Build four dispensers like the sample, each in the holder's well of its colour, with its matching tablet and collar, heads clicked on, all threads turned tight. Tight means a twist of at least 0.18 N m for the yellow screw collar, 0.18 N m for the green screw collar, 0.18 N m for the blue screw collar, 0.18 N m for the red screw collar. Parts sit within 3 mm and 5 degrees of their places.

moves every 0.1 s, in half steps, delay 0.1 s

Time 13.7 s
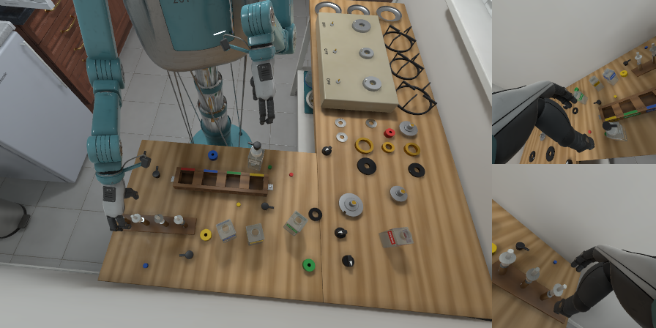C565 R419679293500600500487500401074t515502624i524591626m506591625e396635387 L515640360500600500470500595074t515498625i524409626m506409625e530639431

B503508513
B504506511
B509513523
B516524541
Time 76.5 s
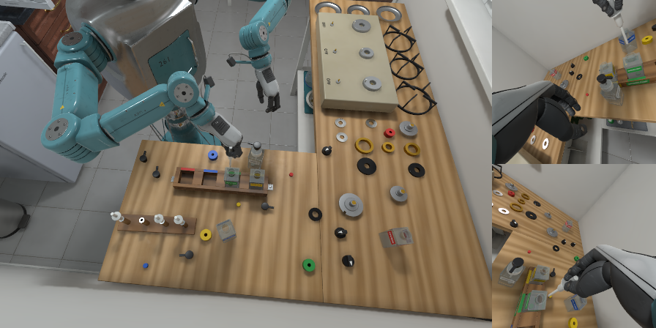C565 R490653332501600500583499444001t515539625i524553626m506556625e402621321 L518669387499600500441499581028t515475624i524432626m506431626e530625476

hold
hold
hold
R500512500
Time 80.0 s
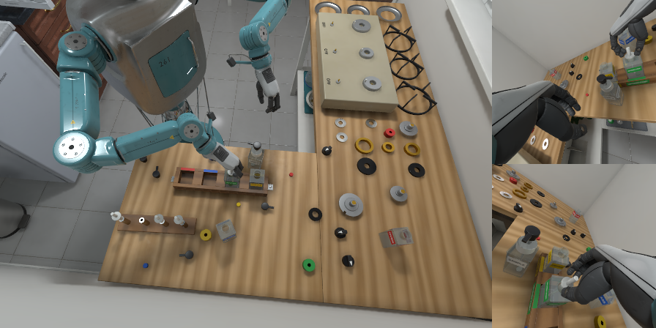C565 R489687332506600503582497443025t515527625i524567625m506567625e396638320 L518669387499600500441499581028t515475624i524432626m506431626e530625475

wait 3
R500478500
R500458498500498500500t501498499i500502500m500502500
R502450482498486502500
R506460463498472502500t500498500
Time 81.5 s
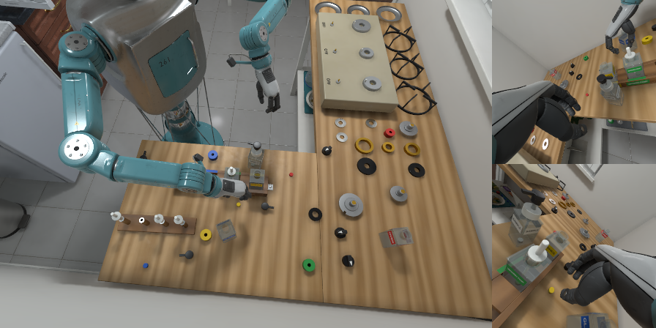C565 R492698311500600501600500501030t515524625i524569625m506569625e398640321 L519669387499600500441499581028t515475624i524432626m506431626e530625475

R500526500500496500500
hold
hold
hold
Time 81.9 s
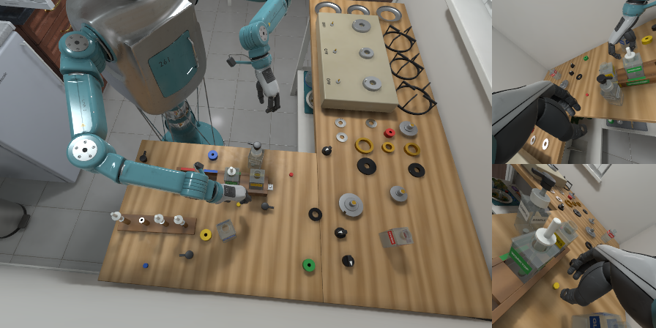C565 R492704311500600500600500505030t515524625i524569625m506569625e399643322 L518669387499600500441499581028t515475624i524432626m506431626e530625475

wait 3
R506514501
R512530503
R512538503
R508538501
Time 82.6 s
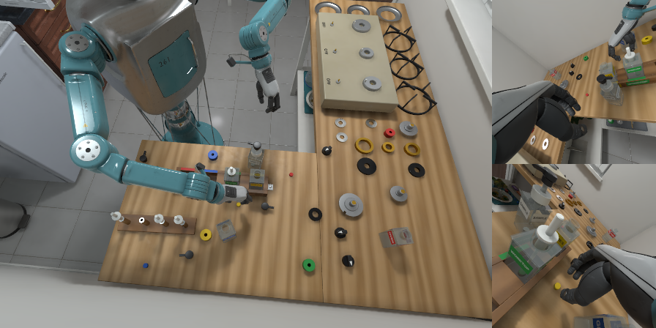C565 R493708311500600500600500505030t515524625i524569625m506569625e401645323 L518669387499600500441499581028t515475624i524432626m506431626e530625475

R502538500498500500500
R502536500t500504500i500498500m500498500
R500536500t500506500i500496500m500496500
R500532500m500496500
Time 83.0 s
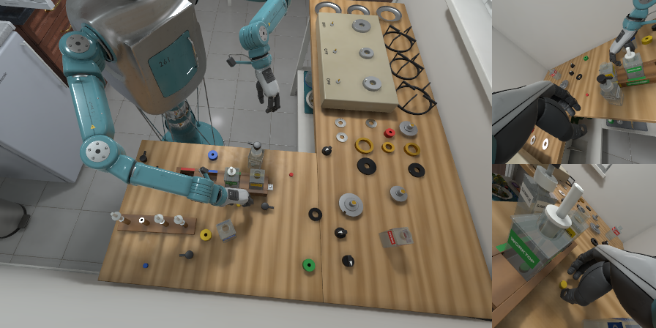C565 R494716311500600499600500505029t515525625i524569625m506569625e404649325 L518669387499600500441499581028t515475624i524432626m506431626e530625475

R500518500t500503500i500496500m500496500
Rt500503499i500499500m500499500
Rt501507498i500498499m500498499
hold
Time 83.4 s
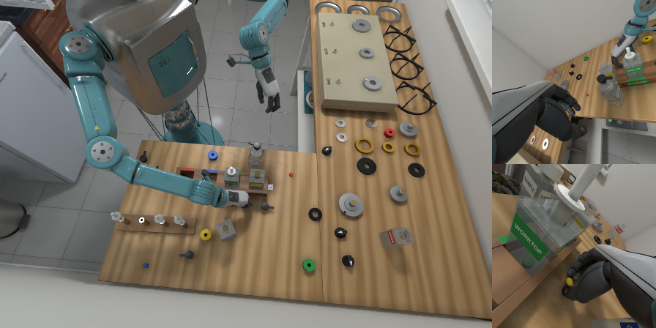C565 R494720311500600499600500505019t515530624i524564625m506564625e405651326 L518669387499600500441499581028t515475624i524432626m506431626e530625475

Ri500499500m500498499
Rt500502500
R500500500t499499502i500498501m501497501
hold
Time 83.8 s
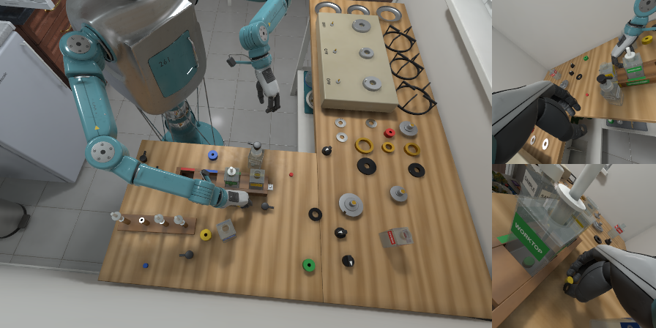C565 R494720311500600499600500505012t516536623i524564625m506562624e405651326 L518669387499600500441499581028t515475624i524432626m506431626e530625475

Rt499502501i500496500m500497501
Rt500499500i500495500m500501500
Rt500502500i500499500m500499500
Rt500506498i499499499m500497499
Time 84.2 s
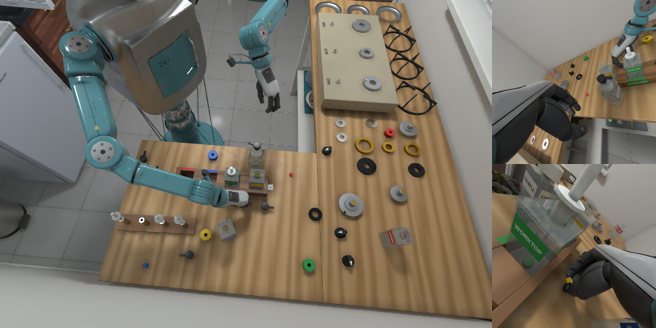C565 R494720311500600499600500505010t515535625i524561626m506560625e405651326 L518669387499600500441499581028t515475624i524432626m506431626e530625475

Rt500507498i499499499
Rt501508498i499497499m500497499
Ri500496499
hold
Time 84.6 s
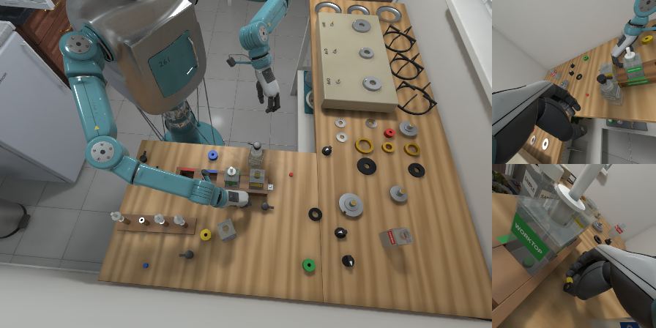C565 R494720311500600499600500505009t515536624i524561625m507560625e405651326 L518669387499600500441499581028t515475624i524432626m506431626e530625475

Rm499497499
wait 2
R500478500 Lt500501500i500499500m500499500
R500452500
R500426500e486460484
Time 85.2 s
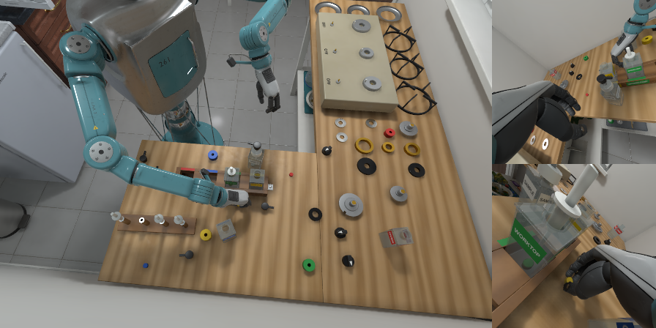C565 R494717311500600499600500505008t516537624i524561625m506559625e404650326 L519669387499600500441499581029t515475624i524431626m506431626e530625475

R500410502e486452484
R500400500e488450483
R502402502502502500500
R512412513502508500500
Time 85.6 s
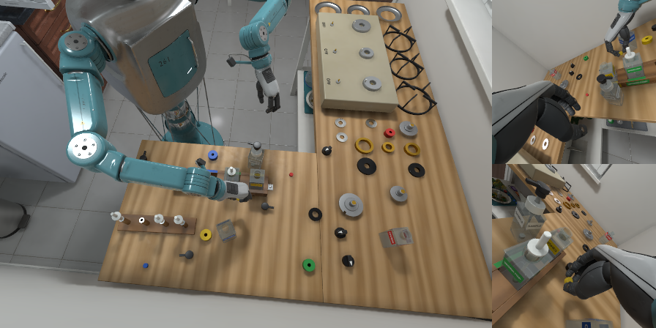C565 R494697311500600499600500505008t516537624i524561625m506559625e401641322 L518670387499600500441499581030t515476624i524431626m506431626e530625476

R521426524500518500500
R533450536500536500500
R544472545500552500500
R549486553500560500500
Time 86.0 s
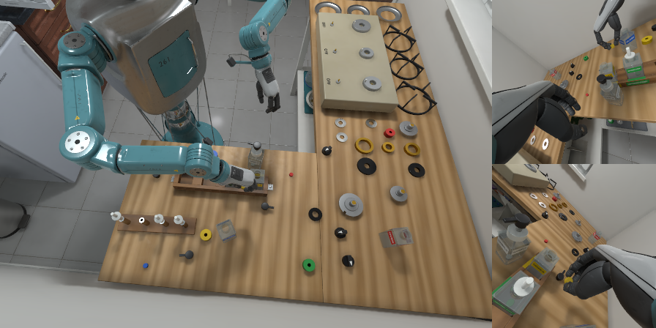C565 R499683317500600499599500485008t516537624i524561625m506559625e402633321 L518669387499600500441499581030t515476624i524431626m506431626e530625475

R551492556500560500500
R544494547502550500500
R532494534502538498500
R516496518500522498500
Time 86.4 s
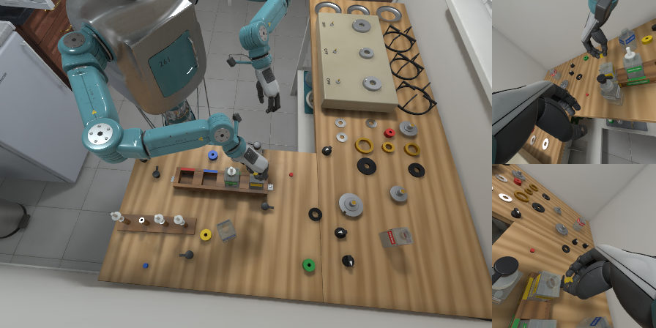C565 R509681328500600500585500448008t516537624i524561625m506559625e415632326 L519669387499600500441499581030t515476624i524431626m506431626e530625475

R505500507
hold
hold
hold
hold
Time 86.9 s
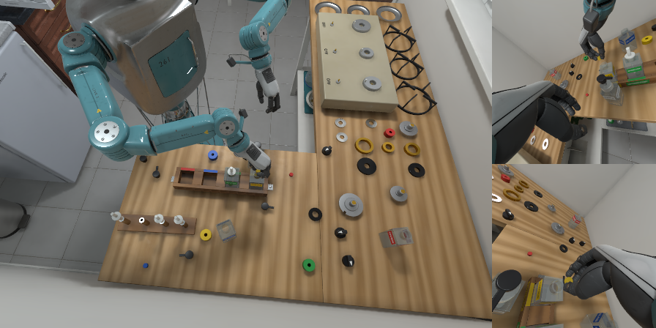C565 R511681329500600499582499443008t516537624i524561625m506559625e418632327 L518669387499600500441499581030t515476624i524431626m506431626e530625475

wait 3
R500516504500500502500
R501532510e509506505
R501536508
R500526502t500504498
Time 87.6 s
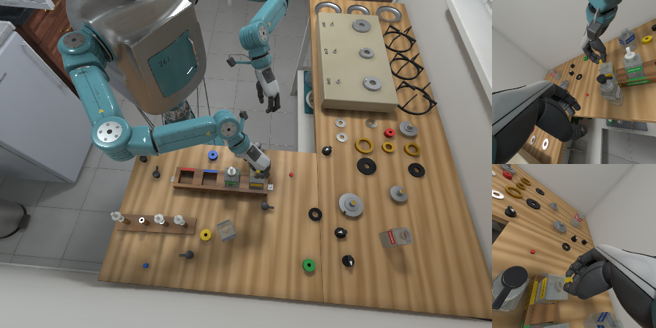C565 R511685330499600500582500443008t516537624i524561625m506559625e419633328 L518669387499600500441499581030t515476624i524431626m506431626e530625476

R500516500t500501500i500499500m500499500
Rt500499500i500501500m500501500
Rt500499500i500502500m500502500
Rt500499500i500503500m500503500
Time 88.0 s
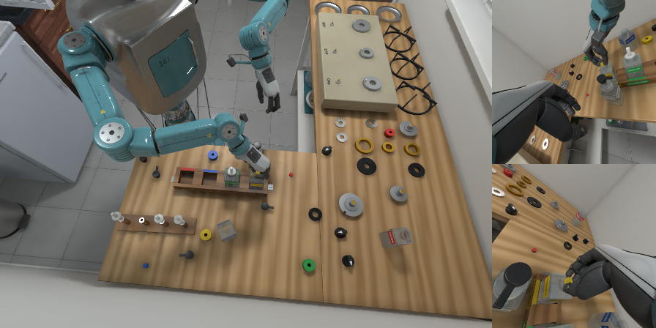C565 R511688331500600500582500443010t515535625i524561625m506559625e419634328 L518669387499600500441499581030t515476624i524431626m506431626e530625476

Rt500498500i500503500m500503500
Rt500493500i500506500m500505500
Rt500491500i500506500m500506500
Ri500503500
